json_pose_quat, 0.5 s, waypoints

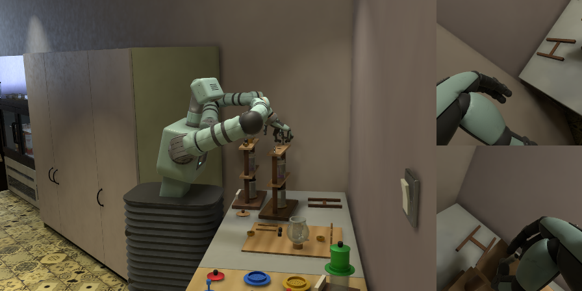R 487 58 292, 0 15 -99, 100 0 0, 8, tips 14 24 90, 15 52 91, 5 37 55. L 413 359 283, 0 0 -100, -97 23 0, 69, tips 13 1 104, 18 -80 105, 3 -79 105. Base. Camera 626 -1990 697, -21 96 -20, 98 20 -3
{"right": {"position": [0.487, 0.058, 0.292], "rotation": [0.052, -0.706, -0.704, -0.054], "gripper": 0.008, "thumb": [0.014, 0.024, 0.090], "index": [0.015, 0.052, 0.091], "middle": [0.005, 0.037, 0.055]}, "left": {"position": [0.413, 0.359, 0.283], "rotation": [0.003, 0.620, -0.784, 0.001], "gripper": 0.069, "thumb": [0.013, 0.001, 0.104], "index": [0.018, -0.080, 0.105], "middle": [0.003, -0.079, 0.105]}, "base": [0.000, 0.000, 0.000]}

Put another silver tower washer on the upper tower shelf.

{"right": {"position": [0.495, 0.045, 0.338], "rotation": [0.047, -0.724, -0.686, -0.051], "gripper": 0.014, "thumb": [0.014, 0.021, 0.090], "index": [0.014, 0.058, 0.091], "middle": [0.005, 0.037, 0.061]}, "left": {"position": [0.412, 0.359, 0.284], "rotation": [0.002, 0.620, -0.784, 0.000], "thumb": [0.013, 0.001, 0.105]}}
